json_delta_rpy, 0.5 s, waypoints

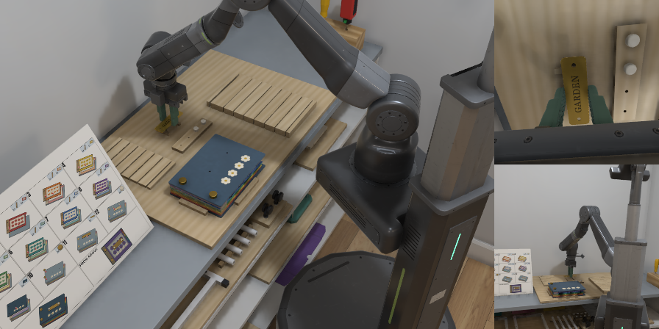R 511 387 853, 0 0 -100, -87 -49 0, 29. Base. Camera -764 841 1961, 63 -35 -69, -49 -87 -1

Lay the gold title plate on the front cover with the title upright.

{"arm": {"position": {"x": -98.4, "y": -12.6, "z": 39.2}, "rotation": {"roll": 0.2, "pitch": -0.2, "yaw": 0.0}, "grip": 0.23}, "base": {"forward": 0.5, "left": 0.3, "turn_left": 0.0}}
